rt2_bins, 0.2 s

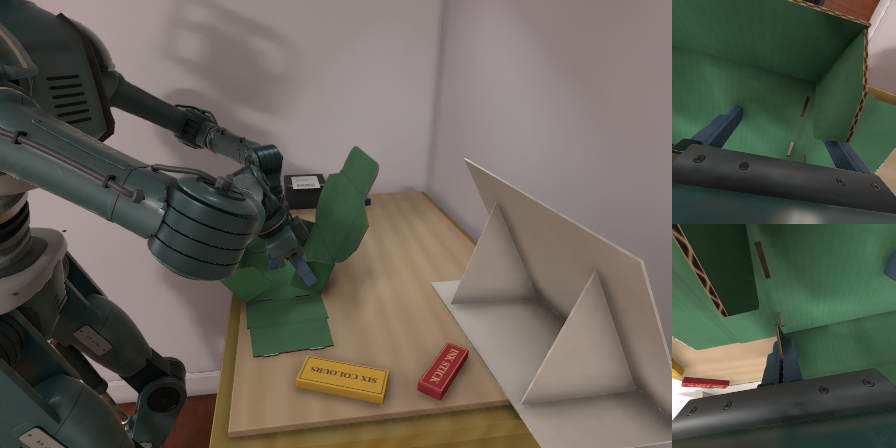R 458 -73 837, 48 -2 -88, 4 100 0, 2. L 409 116 807, 1 0 -100, 4 100 0, 110. Base. Camera 321 -760 1237, 24 89 -39, 96 -27 0

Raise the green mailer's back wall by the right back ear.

0 126 128 123 128 128 128 255 128 128 128 128 128 128 0 128 128 128
